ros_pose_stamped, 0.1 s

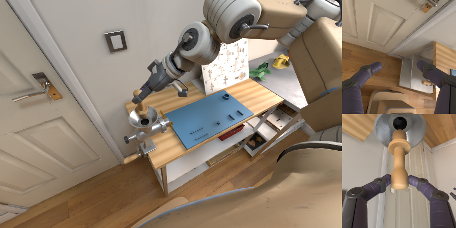R 428 -110 336, 49 50 -71, -70 71 2, 22, tips 0 -19 145, 0 20 146. L 428 382 307, 65 -25 -72, 17 -87 45, 60, tips 0 39 146, 0 -38 146. Base. Head -29 49. Camera 87 -36 622, 58 -32 -75, -49 -87 0
right_pose: {position: {x: 0.4276, y: -0.1098, z: 0.3361}, orientation: {x: -0.347, y: 0.858, z: 0.151, w: 0.346}}
right_gripper: {position: 0.0225}
right_thumb: {thumb_x: 0.0000, thumb_y: -0.0187, thumb_z: 0.1454}
right_index: {index_x: 0.0000, index_y: 0.0204, index_z: 0.1462}
left_pose: {position: {x: 0.4282, y: 0.3819, z: 0.3067}, orientation: {x: 0.914, y: 0.163, z: 0.319, w: 0.192}}
left_gripper: {position: 0.0597}
left_thumb: {thumb_x: 0.0000, thumb_y: 0.0388, thumb_z: 0.1459}
left_index: {index_x: 0.0000, index_y: -0.0375, index_z: 0.1463}
base: {forward: 0.0000, left: 0.0000, turn_left: 0.000}
head: {pan: -0.507, tilt: 0.849}

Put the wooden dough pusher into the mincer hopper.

right_pose: {position: {x: 0.4266, y: -0.1113, z: 0.3208}, orientation: {x: -0.348, y: 0.857, z: 0.152, w: 0.348}}
right_gripper: {position: 0.0076}
right_thumb: {thumb_x: 0.0000, thumb_y: 0.0061, thumb_z: 0.1336}
right_index: {index_x: 0.0000, index_y: -0.0160, index_z: 0.1267}
left_pose: {position: {x: 0.4281, y: 0.3813, z: 0.3071}, orientation: {x: 0.914, y: 0.162, z: 0.320, w: 0.192}}
left_gripper: {position: 0.0599}
left_thumb: {thumb_x: 0.0000, thumb_y: 0.0389, thumb_z: 0.1459}
left_index: {index_x: 0.0000, index_y: -0.0377, index_z: 0.1464}
base: {forward: 0.0000, left: 0.0002, turn_left: 0.000}
